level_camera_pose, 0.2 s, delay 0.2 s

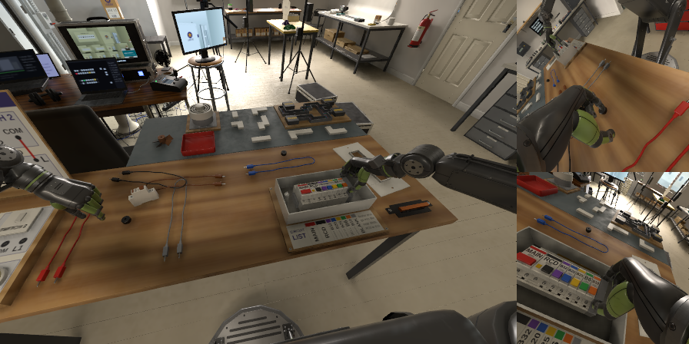R 299 482 404, -25 97 -6, -19 1 98, 25, tips 14 18 124, 15 72 125, 7 45 62, -10 42 56, -22 41 51. L -493 485 279, -1 100 0, -100 -1 9, 28, tips 15 -17 124, 15 -77 125, 6 -44 74, -10 -40 66, -21 -39 60. Camera 561, 0 73 69, 100 0 0
R575621351475597494481501598025t500500500i500500500m500500500r500500500l500500500 L377621320499600500400499509028t500500500i500500500m500500500r500500500l500500500

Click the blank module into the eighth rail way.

R574619351475597494480501598031t500496500i500504500l501499501 L377621320499600500400499509029
